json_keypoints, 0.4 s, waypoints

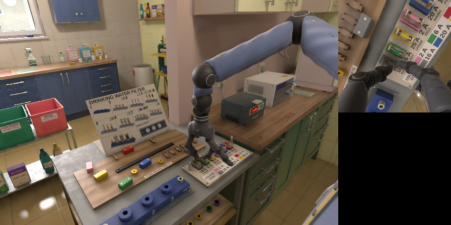R 621 -204 57, 0 0 -100, -88 -47 0, 66, tips 0 -17 177, 15 15 178, -15 129 153. Base. Camera 107 310 596, 75 -52 -41, -59 -81 -4
{"arm": {"points": [621.3, -204.6, 177.1, 659.0, -184.3, 57.1, 583.1, -224.3, 57.2], "thumb": [0.0, -16.6, 176.6], "index": [15.2, 14.7, 177.7], "middle": [-15.2, 128.7, 153.1]}, "base": [0.0, 0.0, 0.000]}

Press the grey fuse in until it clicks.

{"arm": {"points": [620.8, -204.1, 163.3, 658.2, -184.4, 43.3, 582.9, -223.5, 43.4], "thumb": [0.0, -16.0, 176.6], "index": [15.2, 14.6, 177.8], "middle": [-15.2, 128.4, 153.4]}, "base": [-0.1, 0.0, -0.001]}
